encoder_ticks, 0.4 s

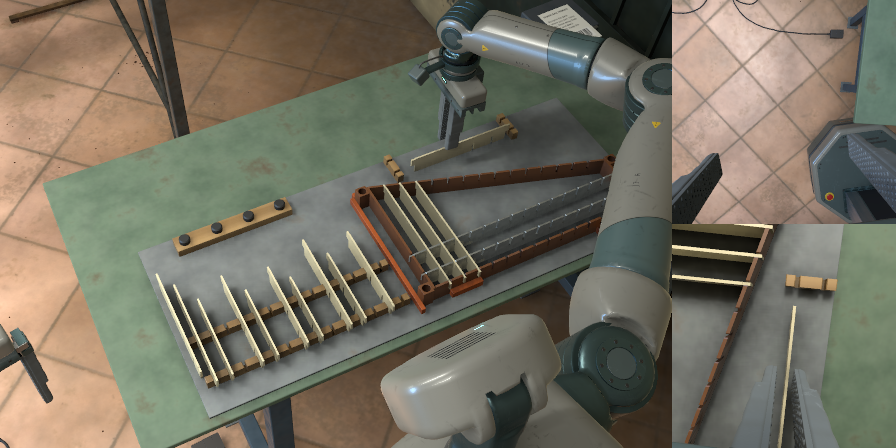R joints 110 61 -117 82 -79 82 -58, 625 -531 71, 0 0 -100, 97 -25 0, 16. L joints 129 61 -109 112 -68 97 -130, 505 364 238, 0 0 -100, 0 -100 0, 128. Torso joints 630. Base. Camera -139 324 1257, 49 -38 -79, -61 -79 0
3300,2745,718,2979,1146,2985,1392,16,3512,2737,804,3321,1280,3151,563,128,630,0,0,2048

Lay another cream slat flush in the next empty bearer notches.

3288,2741,720,2966,1146,2979,1352,16,3512,2737,804,3321,1280,3151,563,128,630,0,0,2048
